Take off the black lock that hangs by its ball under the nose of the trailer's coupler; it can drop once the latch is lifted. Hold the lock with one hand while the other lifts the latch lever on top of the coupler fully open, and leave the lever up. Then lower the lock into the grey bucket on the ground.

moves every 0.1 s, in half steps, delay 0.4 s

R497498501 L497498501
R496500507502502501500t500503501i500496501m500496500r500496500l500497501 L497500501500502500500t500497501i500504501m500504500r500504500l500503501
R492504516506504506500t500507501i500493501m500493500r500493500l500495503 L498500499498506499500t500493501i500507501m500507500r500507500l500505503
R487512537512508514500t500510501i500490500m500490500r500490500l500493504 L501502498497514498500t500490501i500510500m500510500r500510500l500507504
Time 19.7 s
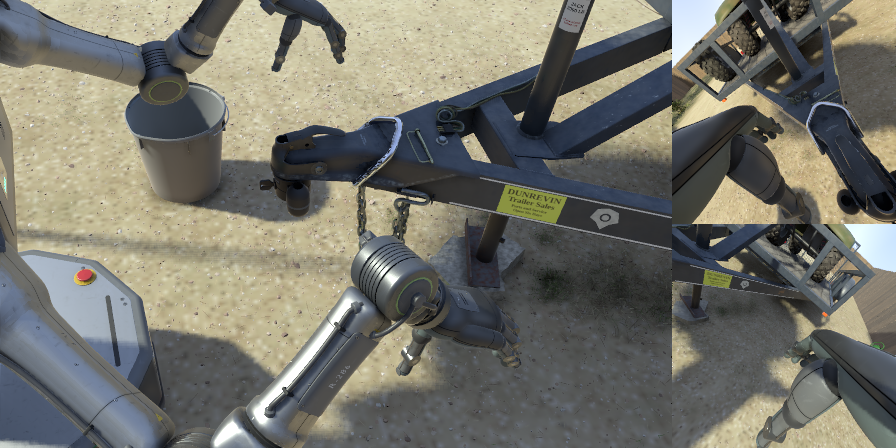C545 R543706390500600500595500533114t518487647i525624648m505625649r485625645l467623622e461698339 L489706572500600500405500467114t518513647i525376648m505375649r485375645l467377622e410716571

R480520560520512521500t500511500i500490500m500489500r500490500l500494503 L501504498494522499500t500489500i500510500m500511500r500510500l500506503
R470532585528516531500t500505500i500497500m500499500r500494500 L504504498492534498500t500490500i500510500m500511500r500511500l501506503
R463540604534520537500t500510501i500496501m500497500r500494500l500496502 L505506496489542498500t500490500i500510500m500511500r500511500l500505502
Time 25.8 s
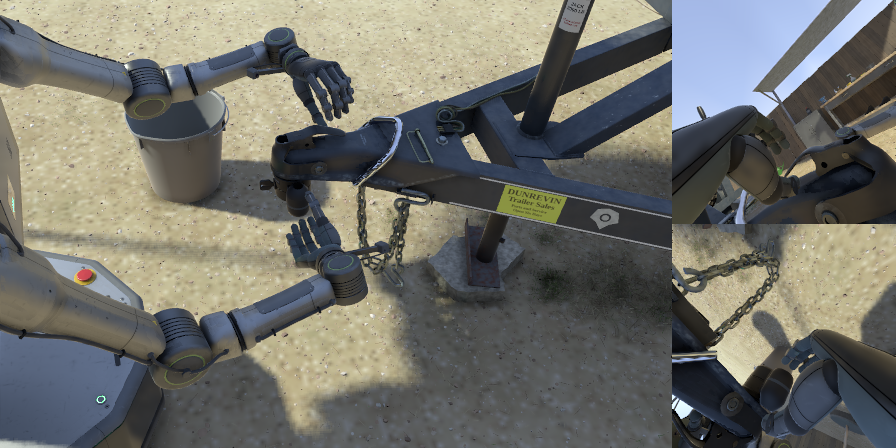C545 R491765520462474589497596527086t518504648i525608649m505608649r485609645l467610629e437753423 L500731554541557429472582549045t518476648i525413649m505413649r485411645l467409630e397733579

R486498531 L514498473
R490498524 L511500478
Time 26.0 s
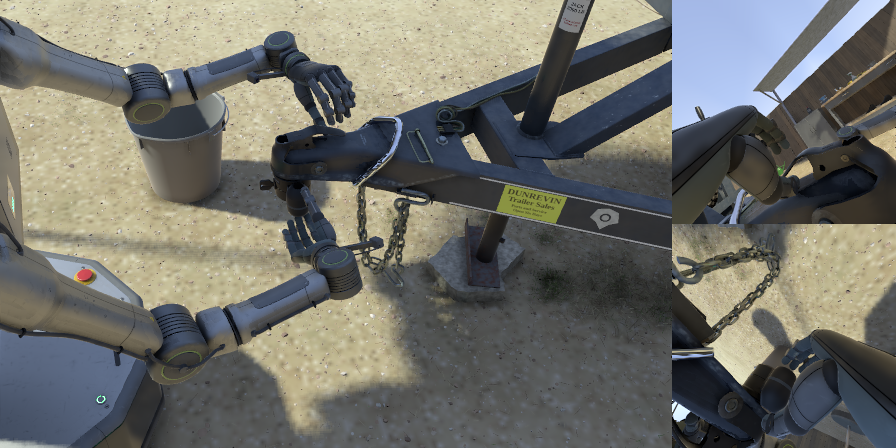C545 R489766524462474589497596527086t518504648i525608649m505608649r485609645l467610629e435753425 L501731551542557429472582549045t518476648i525413649m505413649r485411645l467409630e397734577

R492496516
hold
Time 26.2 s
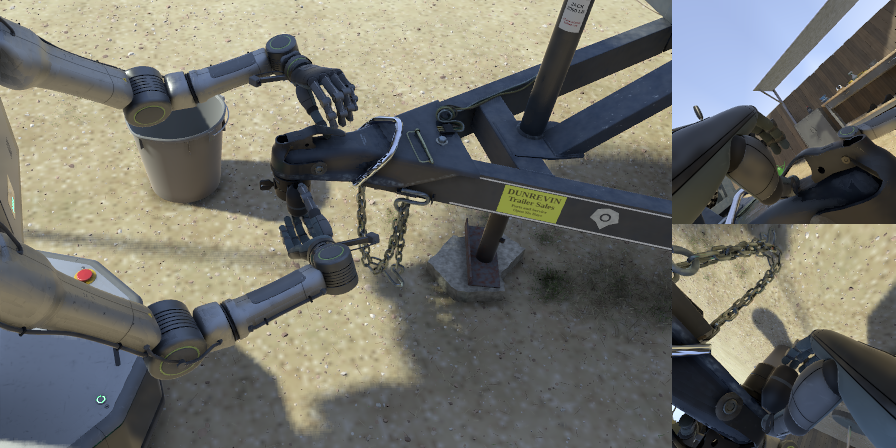C545 R487766527462474589497596527086t518504648i525608649m505608649r485609645l467610629e434753428 L502731549542557429472582549045t518476648i525413649m505413649r485411645l467409630e398735576

hold
R498498499
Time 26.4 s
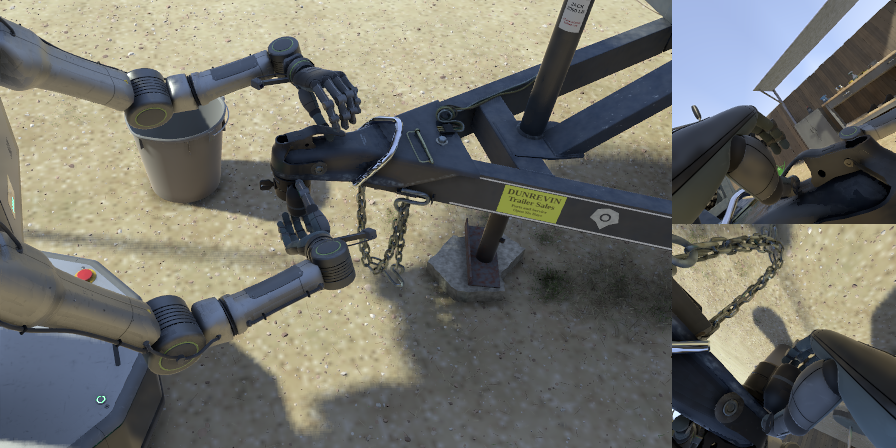C545 R486766530462474589497596527086t518504648i525608649m505608649r485609645l467610629e433752430 L503731547542557429472582549045t518476648i525413649m505413649r485411645l467409630e399735574

hold
hold
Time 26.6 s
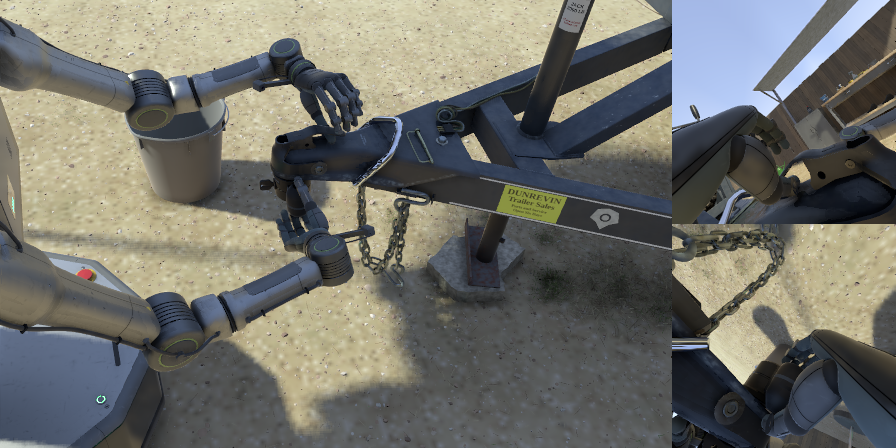C545 R485766531462474589497596527086t518504648i525608649m505608649r485609645l467610629e433752431 L504732545542557429472582549045t518476648i525413649m505413649r485411645l467409630e400735573

Rt500505500i500497500m500497500r500497500l500497501
Rt500506500i500495500m500495500r500495500l500496501
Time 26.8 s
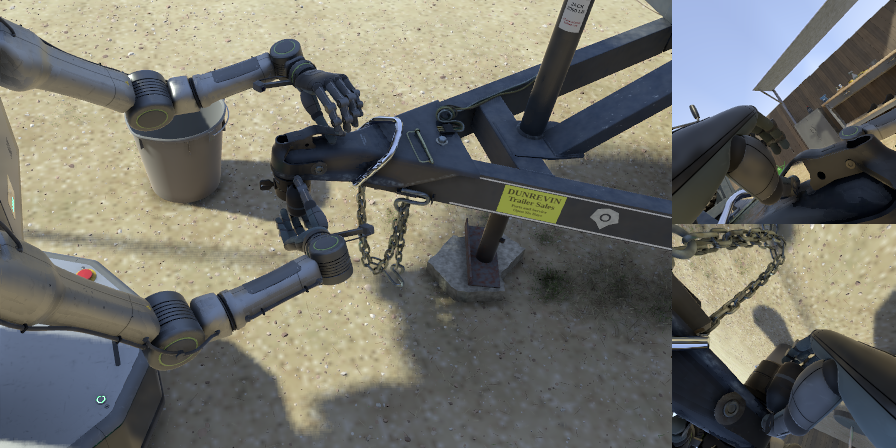C545 R485766532462474589497596527086t518504648i525608649m505608649r485609645l467610629e432752431 L504732545542557429472582549045t518476648i525413649m505413649r485411645l467409630e400735573

Rt500506500m500495500r500495500l500496501
Rt500505500i500495500m500495500r500495500l500495500
Rt500501500i500495500m500495500r500495500l500494500
Ri500495500m500495500r500495500l500495500
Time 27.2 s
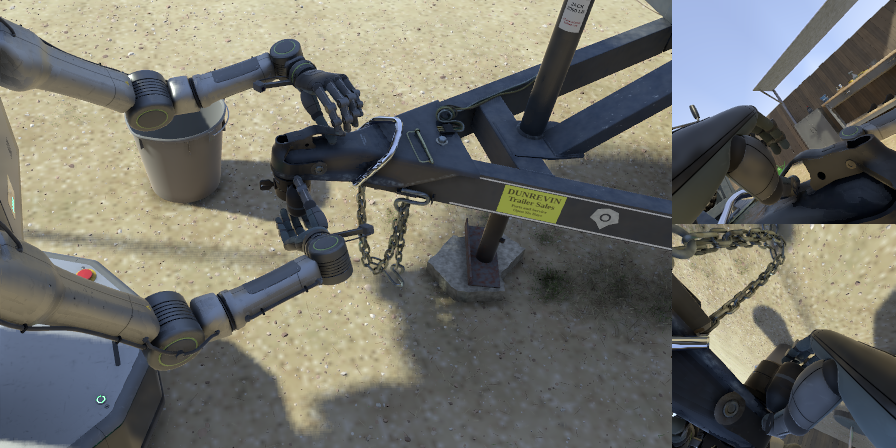C545 R485766532462474589497596527082t518506648i525606649m505606649r485607645l467608629e432752431 L504732545542557429472582549045t518476648i525413649m505413649r485411645l467409630e400735573

Rt500499500i500501500m500495500r500495500l500495500
Rt500502500i500499500m499500500r500495500
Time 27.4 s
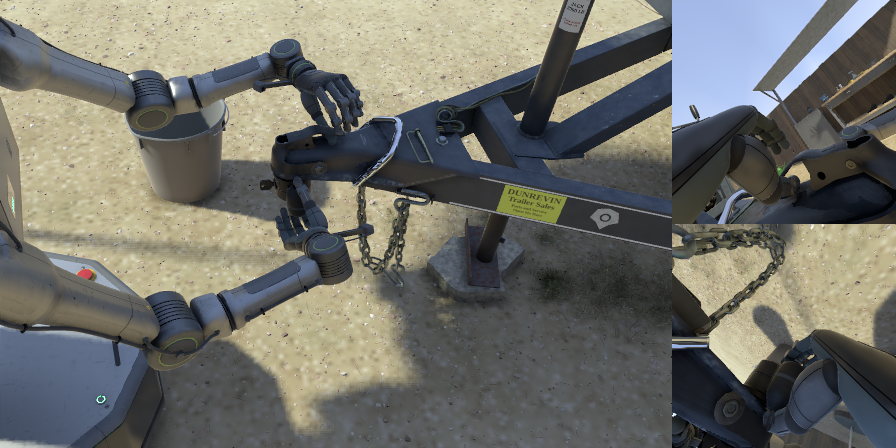C545 R485766532462474589497596527076t518509648i525603649m505603649r485604645l467605630e432752431 L504732545542557429472582549045t518476648i525413649m505413649r485411645l467409630e400735573

Rt500517500i500493500m500497500
Rt501532497i500485499m500494499
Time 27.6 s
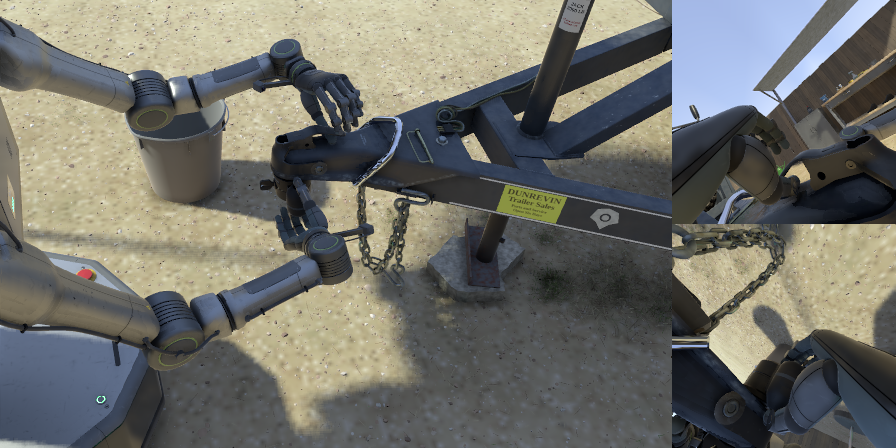C545 R485766532462474589497596527073t518509648i525601649m505600649r485600645l467601630e432752431 L504732545542557429472582549045t518476648i525413649m505413649r485411645l467409630e400735573

Rt502540493i500479498m501489498
Rt503535493i499478497m500488497
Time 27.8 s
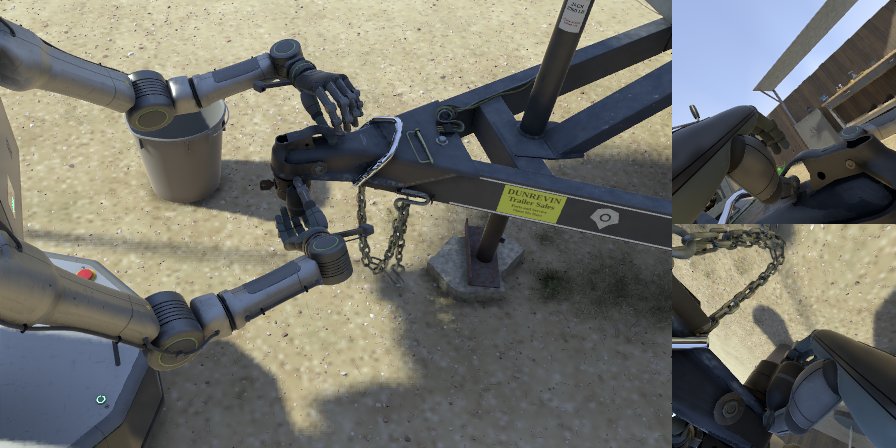C545 R485766532462474589497596526073t518508648i525601649m505598649r485597645l467598630e432752431 L504732545542557429472582549045t518476648i525413649m505413649r485411645l467409630e400735573

Rt503535492i499475496m500486497r500497500l500498500
Rt503534493
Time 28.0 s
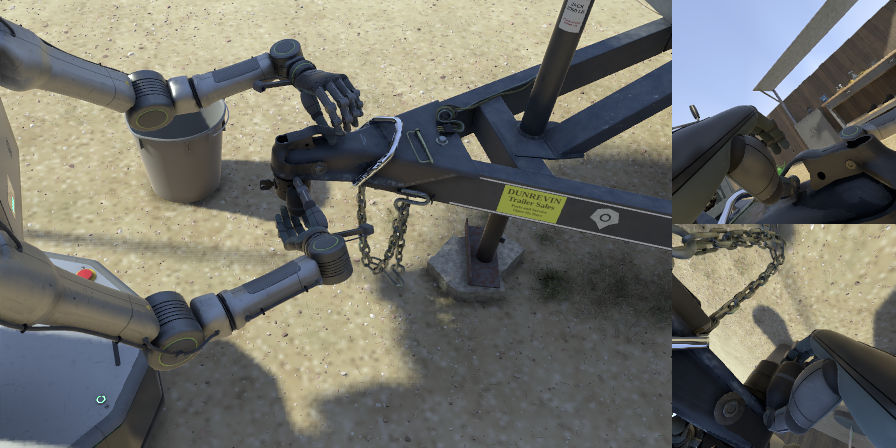C545 R485766532462474589497596526069t518512648i525600649m505599649r485595645l467597630e432752431 L504732545542557429472582549045t518476648i525413649m505413649r485411645l467409630e400735573

hold
hold
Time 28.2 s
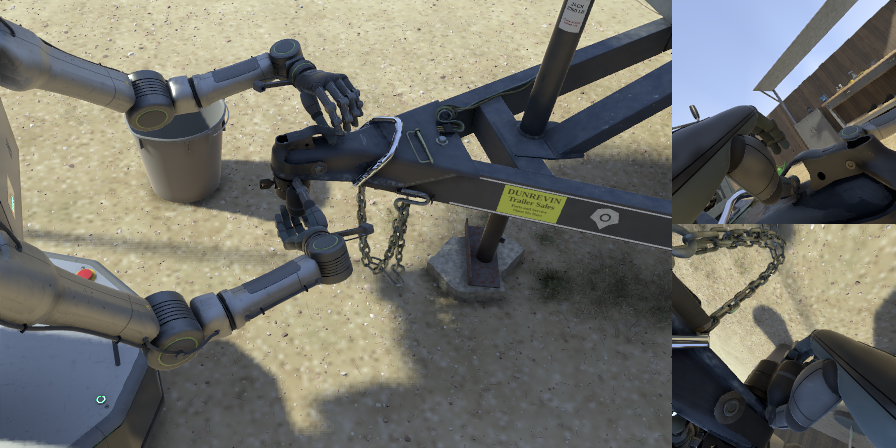C545 R485765532462474589497596526066t518516648i525601649m505599649r485595645l467597630e432752431 L504732545542557429472582549045t518476648i525413649m505413649r485411645l467409630e400735573

L501490498498500499500
L501482498497500498500
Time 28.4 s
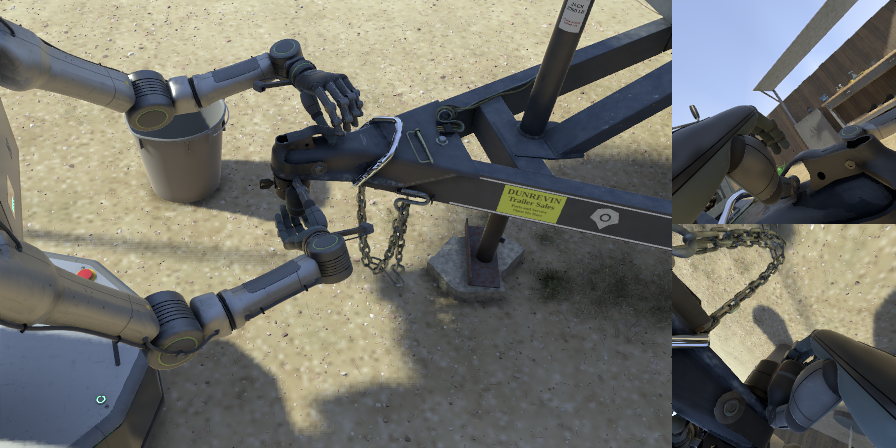C545 R485765532462475589497596526065t518517647i525601649m505598649r485593645l467596630e432752431 L504732545542557429472582549045t518476648i525413649m505413649r485411645l467409630e400735573

L503472499495500497500
L503466502495500497500
L505460503493500496500
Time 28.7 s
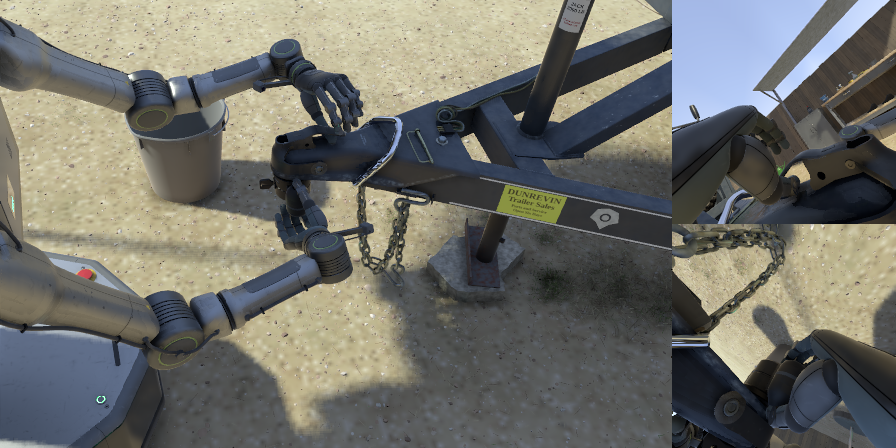C545 R485765532462475589497596526065t518516648i525601649m505598649r485592645l467595630e432752431 L504732545542557429472582549045t518476648i525413649m505413649r485411645l467409630e400735573

L507452504491500495500t499496500
L509444505490500494500t498491500
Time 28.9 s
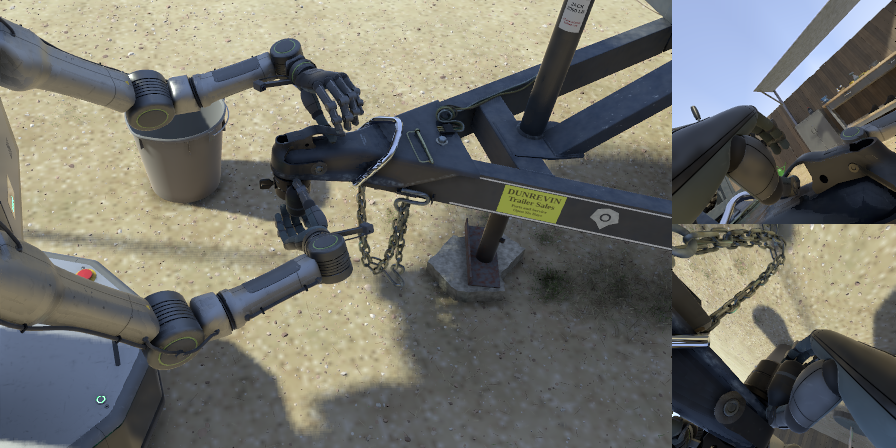C545 R485765532462475589497596526065t518516648i525601649m505598649r485592645l467595630e432752431 L504730545542556428472583548046t518477648i525413649m505413649r485411645l467409630e400735573

L508436507491500492500t496486499
L506436506491502492500t496484499
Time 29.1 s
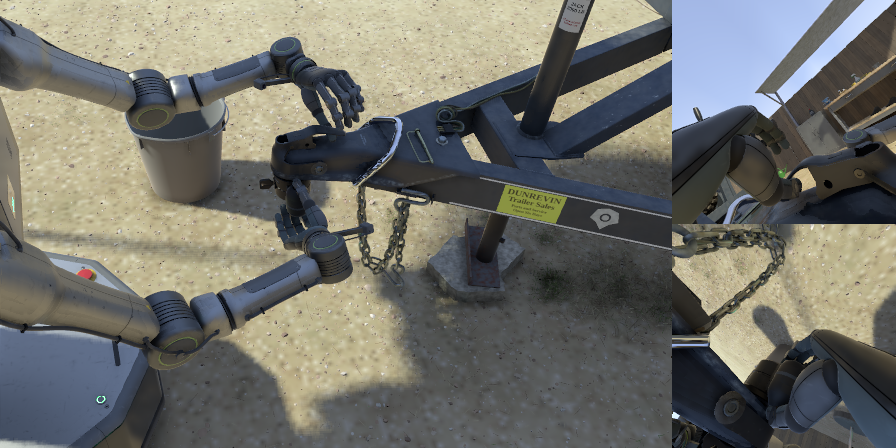C545 R485766532462475589497596526065t517516648i524600649m504598649r485592645l467595630e432752431 L505728545543554427473584547051t519482648i525413649m505413649r485411645l467409630e400735574

L505444503491502492500t496487499
Rt503531494i500472497m501484498 L503446502491500495500t497490499
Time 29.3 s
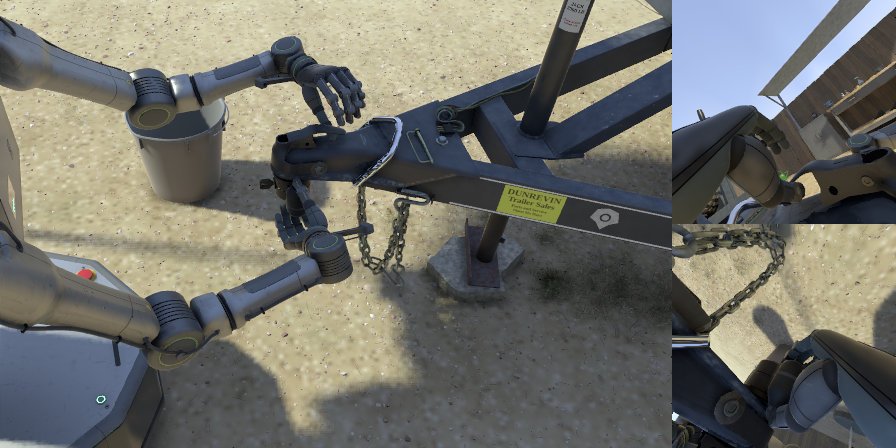C545 R485766532462475589497596526065t517516648i524600649m504598649r485592645l467595630e432752431 L505726545544551426474586544056t521487649i525413649m505413649r485411645l467409630e401734574

Rt503531493i500472498m501484498 L503446502491500495500
L503450499493500496500
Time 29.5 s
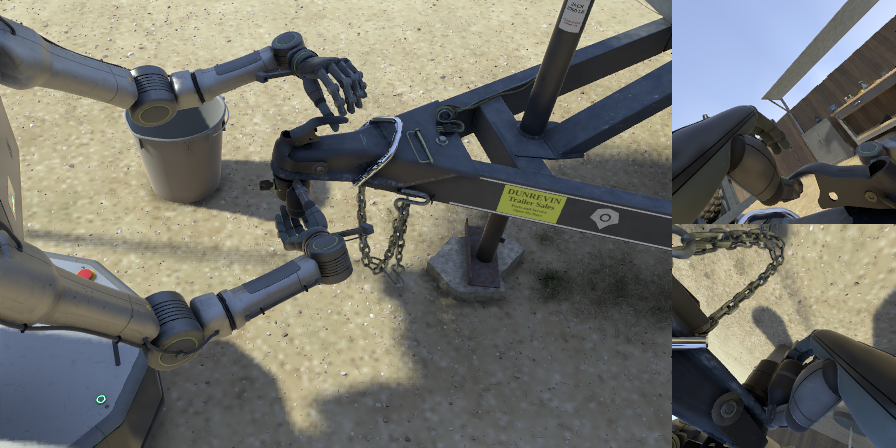C545 R485767532462475589497597525065t518518647i524602649m504599649r485592645l467595630e432752431 L506720546545548424476588541049t519480648i525413649m505413649r485411645l467409630e402733575

L501458498496500495500
Lt500493499
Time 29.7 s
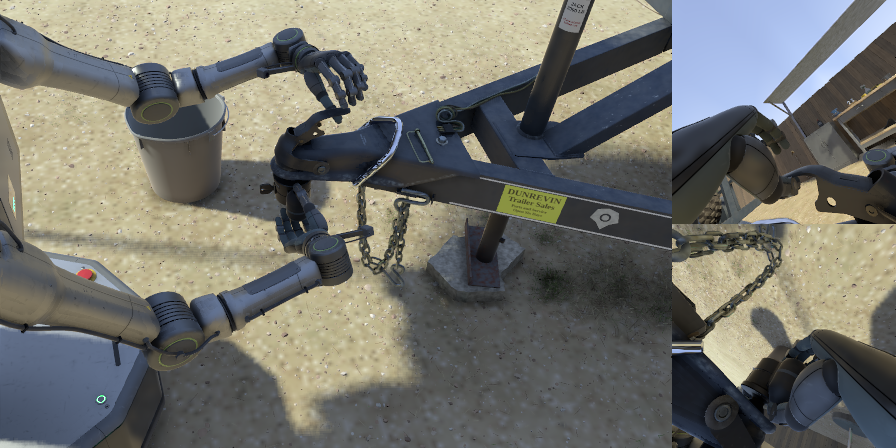C545 R485768531462477589497597524064t518523647i524606648m504603649r485592645l467595630e432752431 L507717547545545423478590539045t518476648i525413649m505413649r485411645l467409630e402731575

L497478498499500497500t501490499
L497482498t501486498
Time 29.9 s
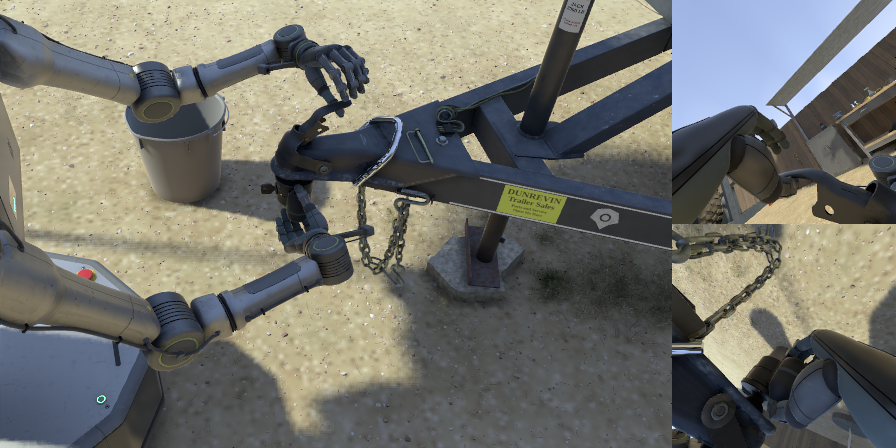C545 R486767531462477590497597524064t520524647i524608649m504604649r485592645l467595630e432752431 L507713547546542422479591536045t516475648i525413649m505413649r485411645l467409630e403731576

Lt501483498
Lt501481498
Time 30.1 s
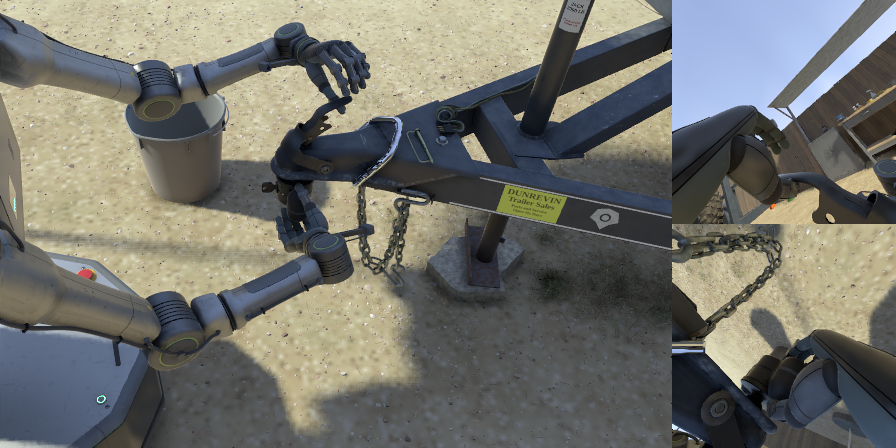C545 R486767531462477590497597523064t521525647i524609649m504605649r485592645l467595630e432752431 L508711547547540421479591535049t516480648i525413649m505413649r485411645l467409630e403730576

Lt502479498
Lt502478497
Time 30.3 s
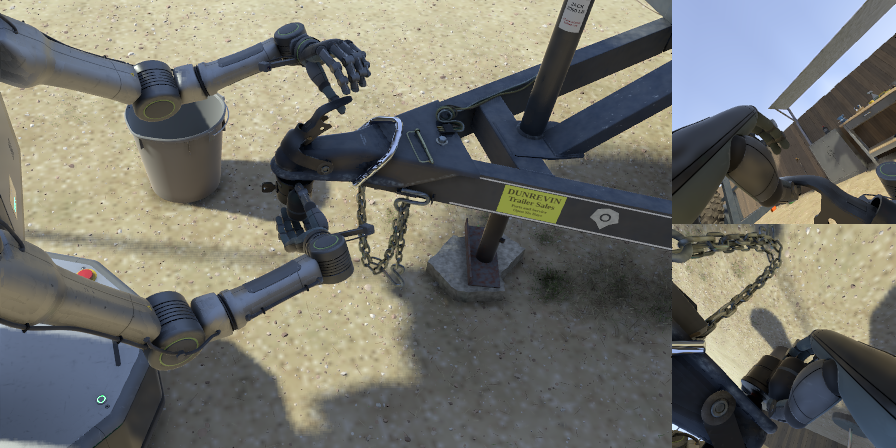C545 R486767532462477590497597523064t521525647i524609649m504605649r485592645l467595630e432752431 L508710547547539421480592534053t516484648i525413649m505413649r485411645l467409630e403730576

Lt502476497
Lt502479497i500496500m500496500r500497500l500497500
R498490499 L496488500t502482498i500493500m500493500r500493500l500493500
R498494499 L496492502t502484498i500492500m500492500r500493500
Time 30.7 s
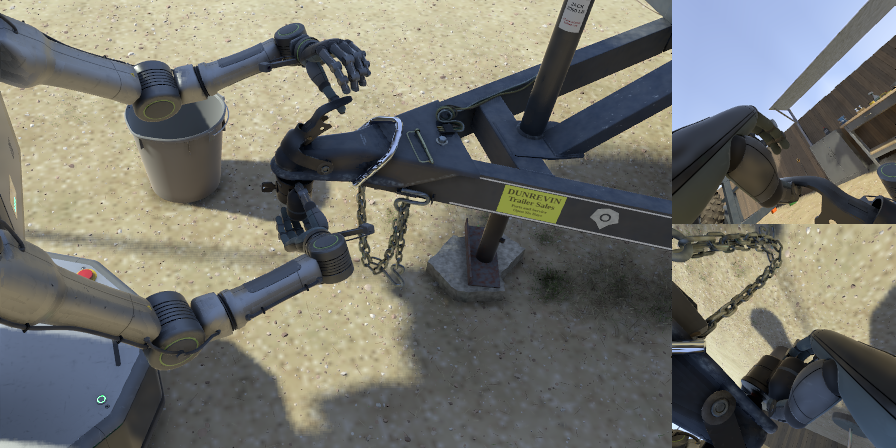C545 R486767532462477590497597523064t521525647i524609649m504605649r485592645l467595630e432752431 L508710547547539421481592533053t517484648i525413649m505413649r485411645l467409630e403730576

R497504501 L494502506m500495500
R496516500 L493512512t502484498l500498500
R496528500 L490518520
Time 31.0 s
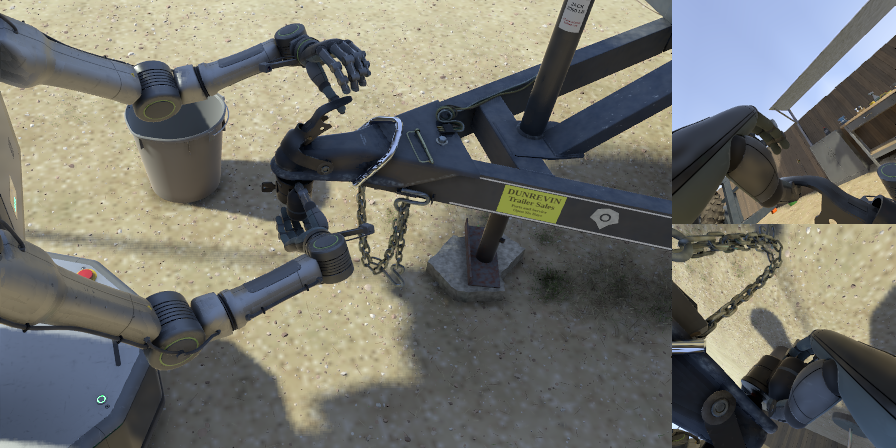C545 R486767532462477590497597523064t521525647i524609649m504605649r485592645l467595630e432752431 L508710547547538421481592533053t517483648i525412649m505412649r485411645l467408630e403730576

R496538500 L487520529t502488499
R494542499 L481514540t501493499
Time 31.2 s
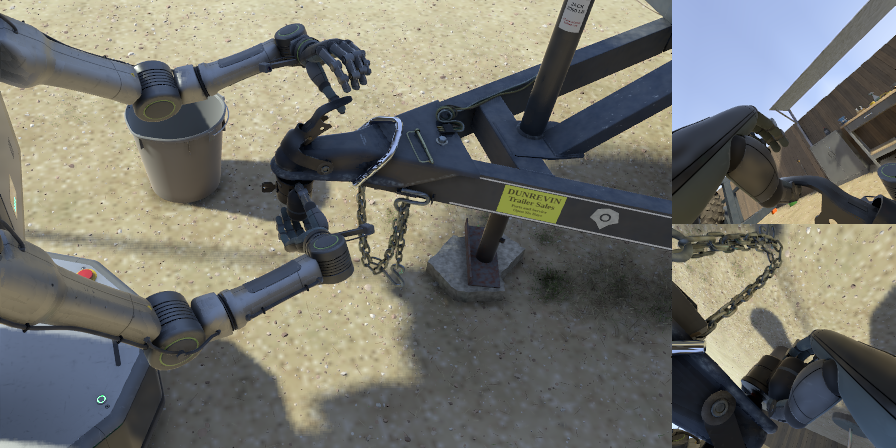C545 R486767532462477590497597524064t521525647i524609649m504605649r485592645l467595630e432752431 L508710547547538421481592533059t517483648i525406649m505406649r485405645l467403630e403730576

R489542498507498500500 L475508545t501497499
R480542495507496500500 L471496552504500505500t500501500
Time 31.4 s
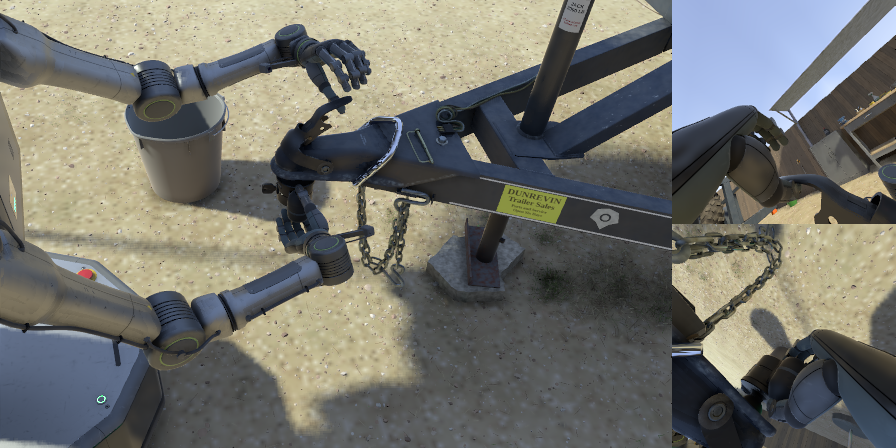C545 R486769532462477590497597524064t521525647i524609649m504605649r485592645l467595630e432752431 L508711547547538420482592533058t518480648i525404649m505404649r485404645l467402630e403730576

R470540491506492501500 L467482557507500504500t500505500
R456538487508490502500 L459474557512500507500t499511501
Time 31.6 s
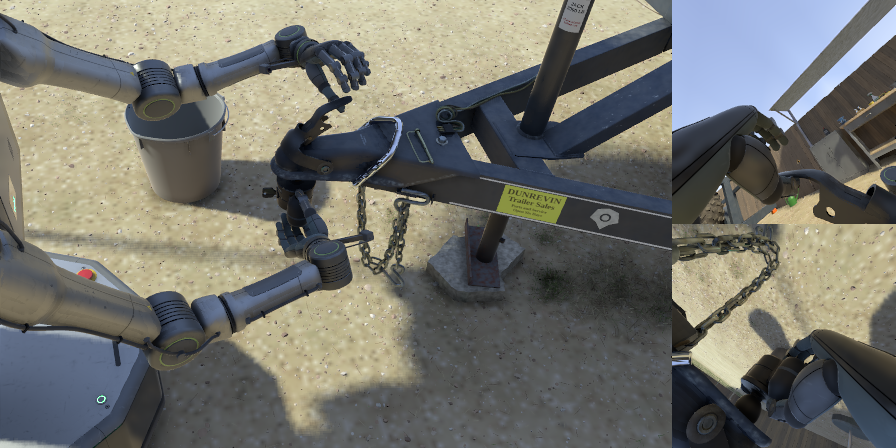C545 R485773531462477590497597524064t521525647i524609649m504605649r485592645l467595630e433752431 L507712549547538420482592533051t519474647i525404649m505404649r485404645l467401630e403730576

R445536483508486502500 L448470551516500512500t499511501
R434536481509482501500 L427484531524502519500t499508501
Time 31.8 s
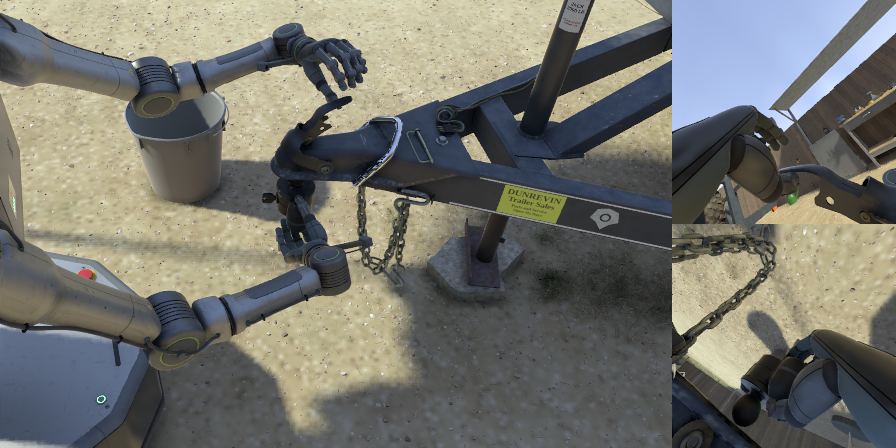C545 R485777531462477589497597524064t522525647i524609649m504605649r485592645l467595630e433752431 L505713553547539421481592534049t519471647i525404649m505404649r485404645l467401630e402729578

R428534480507478500500 L408502505529502525500
R424534479506474501500 L389526482535502531500
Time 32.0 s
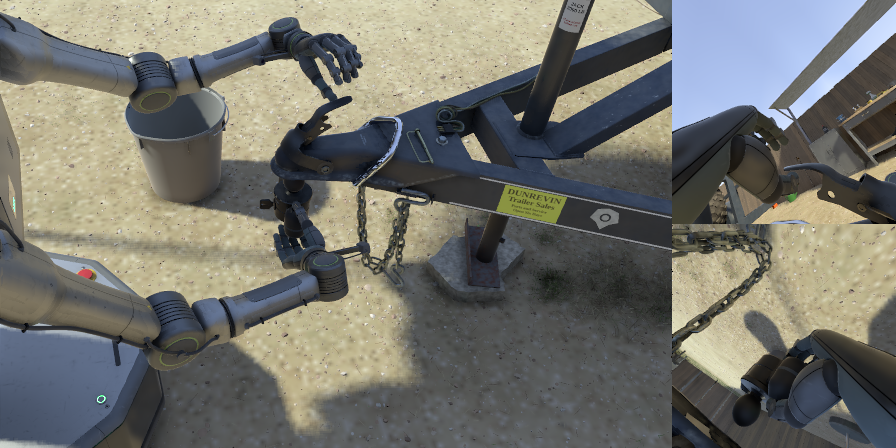C545 R483781531460477589497597524064t522525647i524609649m504605649r485592645l467595630e432752431 L503712557547540421480591535050t519473647i525404649m505404649r485404645l467401630e400728582

R421532480506468501500 L380538467536502533500t500501500
R422528483508466502500 L375546459537502536500
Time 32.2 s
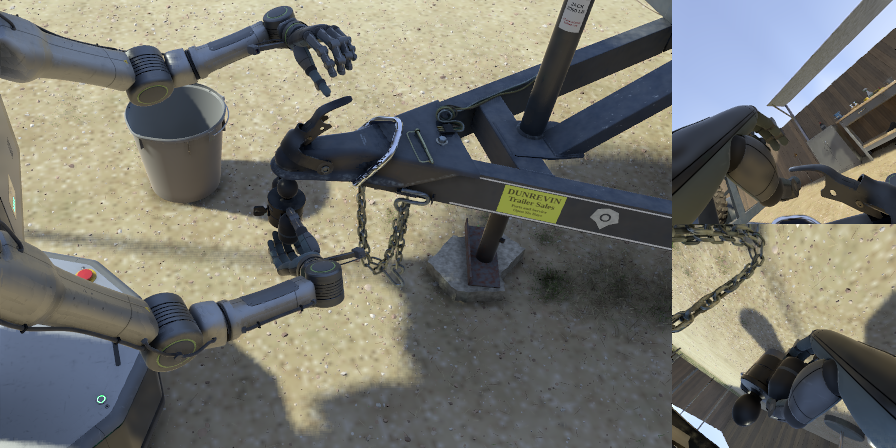C545 R479785530457477587496597524064t522525647i524609649m504605649r485592645l467595630e431753431 L499710562546545423477589539058t518480648i525404649m505404649r485404645l467401630e397726586

R426522483508466502500 L373550455538502537500
R438516486508470502500 L373552455538502537500
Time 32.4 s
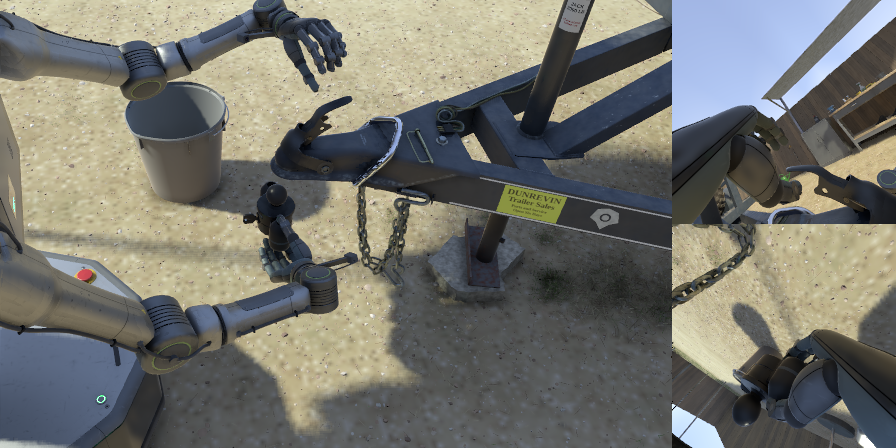C545 R474789528453477585495597524064t522525647i524609649m504605649r485592645l467595630e429754430 L493710564542553427472585546061t518483648i525404649m505404649r485404645l467401630e392727590

R455510489508478502500 L373552455538504537500
R471502494508486502500 L377554456538502537500
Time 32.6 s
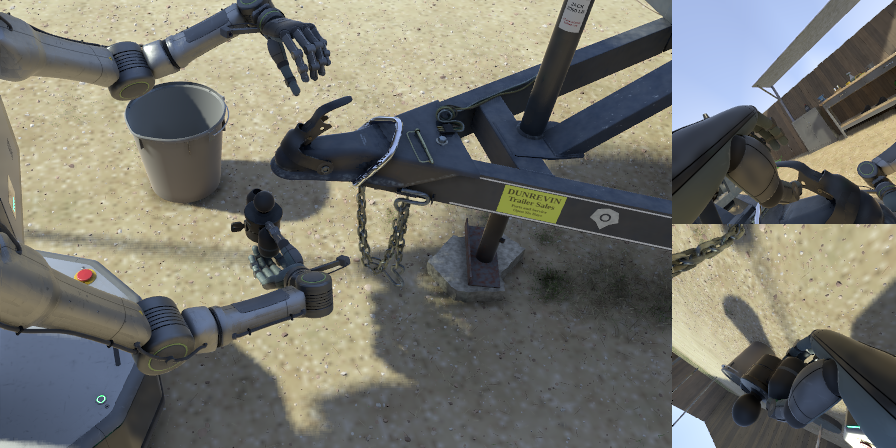C545 R467792526446477581493597523064t522525647i524609649m504605649r485592645l467595630e428755431 L483714562536564433465577554061t518484648i525404649m505404649r485404645l467401630e384730593

L384558453538498537500
L408570451535486535500
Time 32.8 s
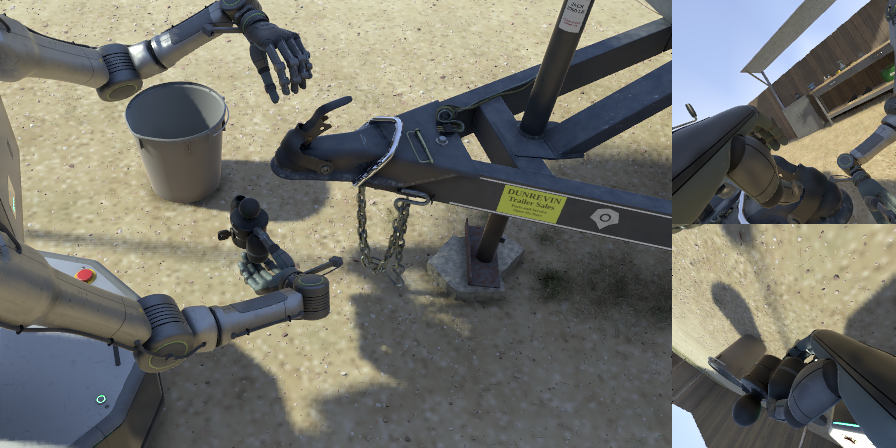C545 R461795524439476575490597522064t522525647i524609649m504605649r485592645l467595630e428754432 L473719559529574440458567562062t518484648i525404649m505404649r485404645l467401630e376732595

L437582450531472533500
L467596447529458529500
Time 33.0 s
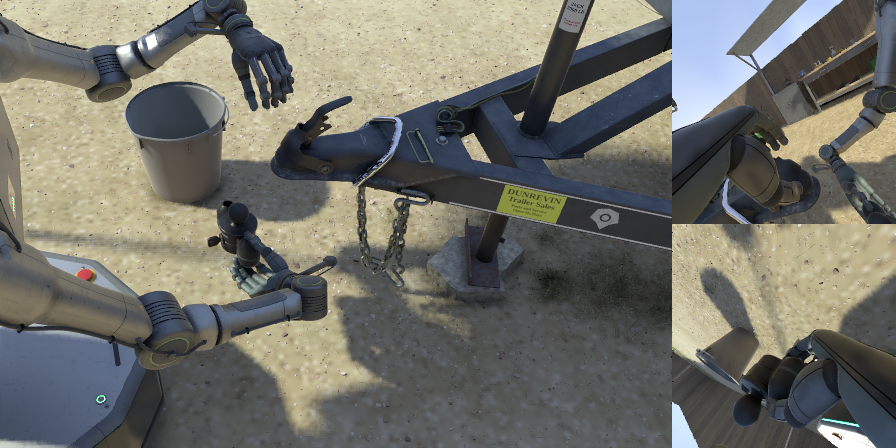C545 R457797523433476571489597522064t522525647i524609649m504605649r485592645l467595630e428754433 L462723556521583448452555568062t518484648i525404649m505404649r485404645l467401630e370734596

L488602446528448527500
L502602447528444524500
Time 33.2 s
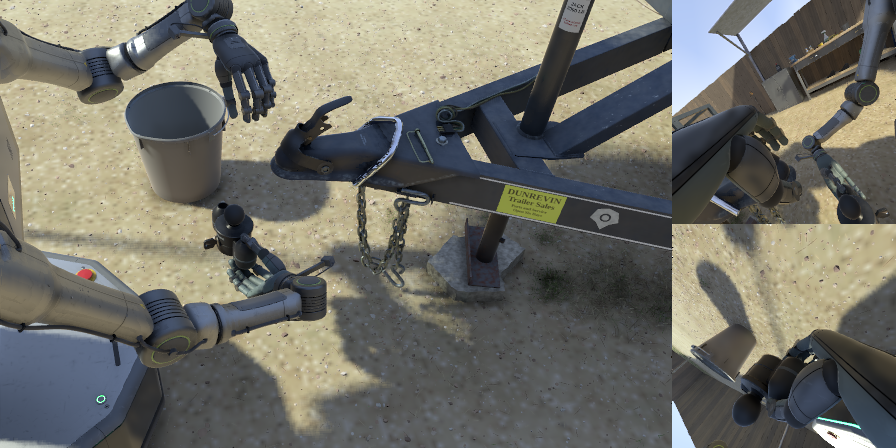C545 R455798523431476569488597522064t522525647i524609649m504605649r485592645l467595630e429753433 L452729553512590457447542574062t518484648i525404649m505404649r485404645l467401630e365736596

L507598450527442521500
L507594453525444520500
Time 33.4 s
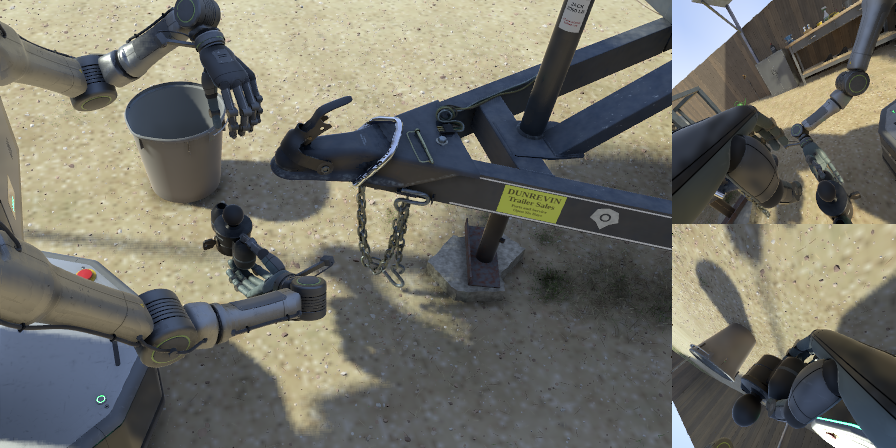C545 R455798523431476569488597522064t522525647i524609649m504605649r485592645l467595630e429753433 L446735549505594467439530573062t518484648i525404649m505404649r485404645l467401630e362741593

L506590455524448519500
L508586456522450518500
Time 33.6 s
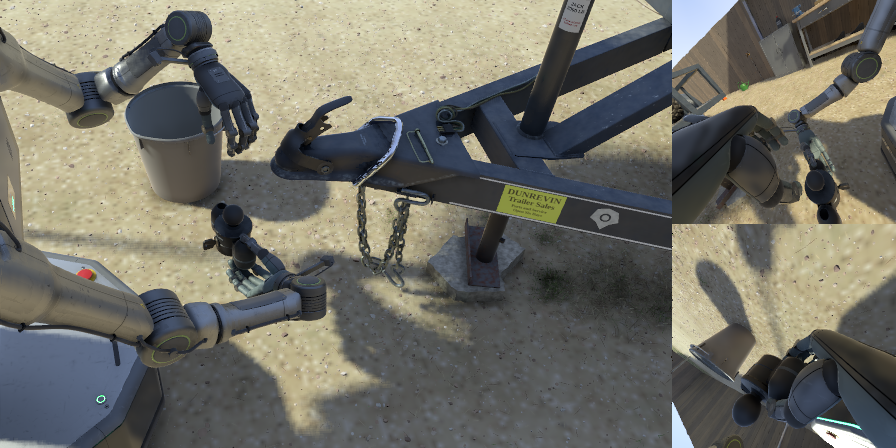C545 R455798523431476569488597522064t522525647i524609649m504605649r485592645l467595630e429753433 L444744545502597475427519566062t518484648i525404649m505404649r485404645l467401630e361748584

L505574461521458515500
L503560469518466513500
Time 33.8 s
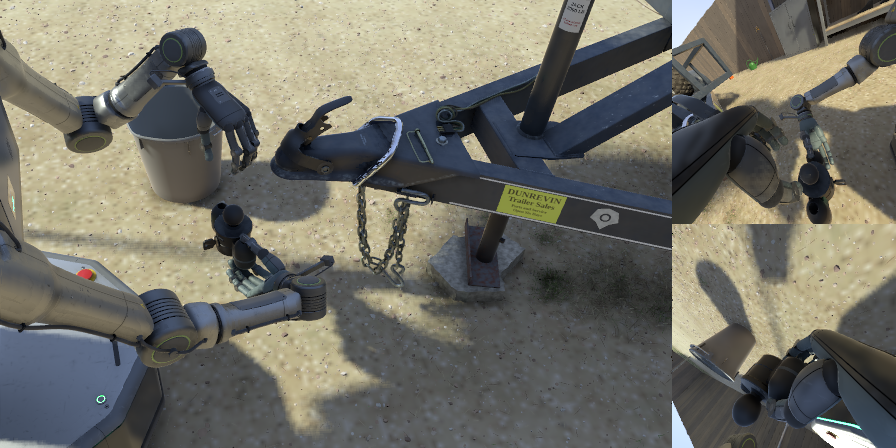C545 R455798523431476569488597522064t522525647i524609649m504605649r485592645l467595630e429753433 L445753542499598482417509555062t518484648i525404649m505404649r485404645l467401630e362756572

L501540479514478508500
hold
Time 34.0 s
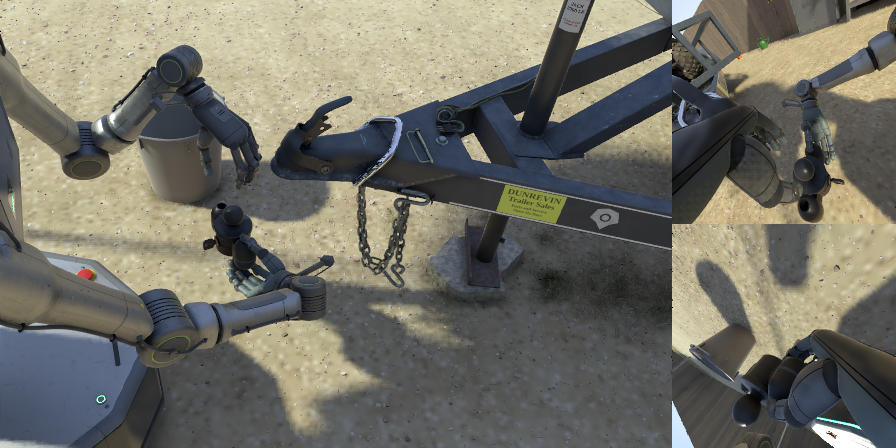C545 R455798523431476569488597522064t522525647i524609649m504605649r485592645l467595630e429753433 L445761539496599488409501542062t518484648i525404649m505404649r485404645l467401630e363763557

hold
hold
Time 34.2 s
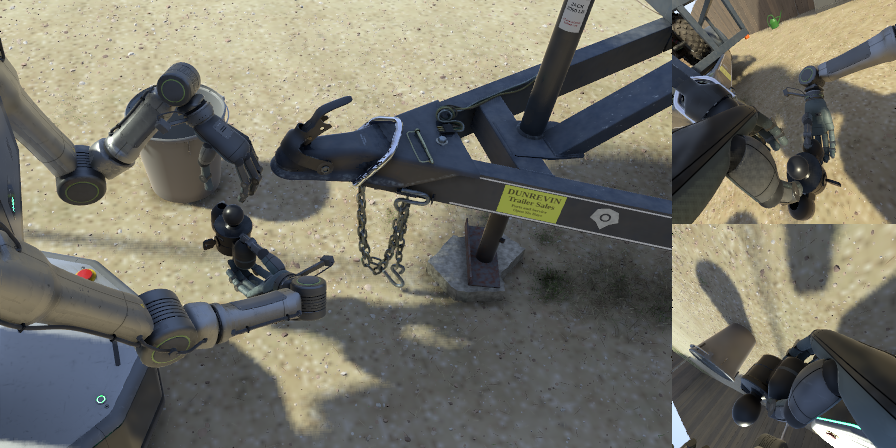C545 R455798523431476569488597522064t522525647i524609649m504605649r485592645l467595630e429753433 L446767535492599492404495529062t518484648i525404649m505404649r485404645l467401630e364767542

hold
hold
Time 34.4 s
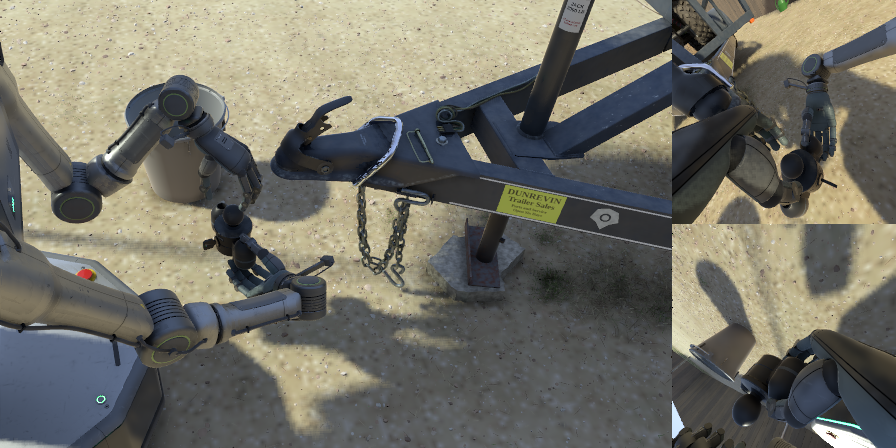C545 R455798523431476569488597522064t522525647i524609649m504605649r485592645l467595630e429753433 L446771534490599495403491521062t518484648i525404649m505404649r485404645l467401630e365769532

hold
hold
